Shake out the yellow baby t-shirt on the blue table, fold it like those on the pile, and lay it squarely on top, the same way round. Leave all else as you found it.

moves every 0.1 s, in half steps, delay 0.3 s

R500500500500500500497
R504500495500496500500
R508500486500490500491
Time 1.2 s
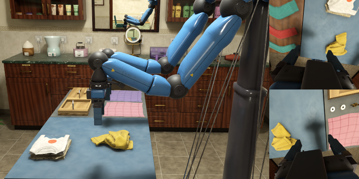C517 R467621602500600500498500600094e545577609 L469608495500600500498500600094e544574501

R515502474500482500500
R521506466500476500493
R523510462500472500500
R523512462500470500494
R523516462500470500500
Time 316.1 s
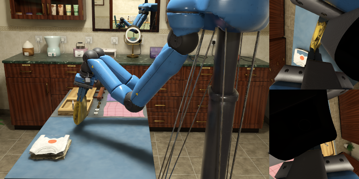C517 R433617600465594493406466510005e520607604 L433617574473596504596527507006e504601530

R487476475497520502500 L467476478503520505500
R489480474497524502500 L466480479500522504500
R491486475494524501500 L467486481499522503500
R492490476493524500500 L471490483501522502500
R494494475492524498500 L472492485501524502500
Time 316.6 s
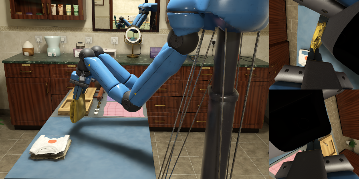C517 R431612595464593496409466524005e516605601 L427612570471595509595530495006e499600528

R495494477492524498500 L472494485498524501500
R495494477492524498500 L473494484498522501500
R494496475491524496500 L476496484500522500500
R494498475491524496500 L475496487500524500500
R496498474491522496500 L475498487498522501500
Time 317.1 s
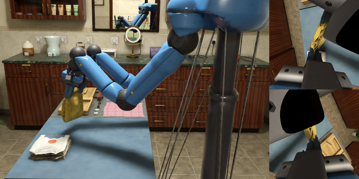C517 R429610589464593498417469546005e514603597 L418610565472595514592531474006e494597525

R496496474491522496500 L477498486498520501500
R497498476490522495500 L480498487498520501500
R496500474490522495500 L480498487498522501500
R495498473490522495500 L481500488498522501500
R496498472490522495500 L481498488498520501500
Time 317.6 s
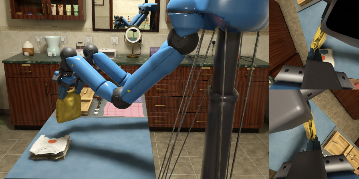C517 R427610582467594497428477566005e511601594 L412610562476595519584530455006e489594523

R497498473490522495500 L482498486498520501500
R496498474490522495500 L483498487498520501500
R495498473490522495500 L483498487500520500500
R495500473487522494500 L484498489499520498500
R495500473487522494500 L485500488497520499500
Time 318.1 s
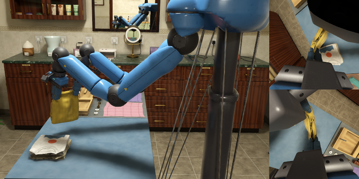C517 R426610575471596494443488581005e508598591 L406610558479595522574530439006e484590520

R495500473487522494500 L485500488498518501500
R496498472487520494500 L485500488500518500500
R496500472489520493500 L487500487500518500500
R495500470489522493500 L487498487498518501500
R494498468487522494500 L487498487498520501500
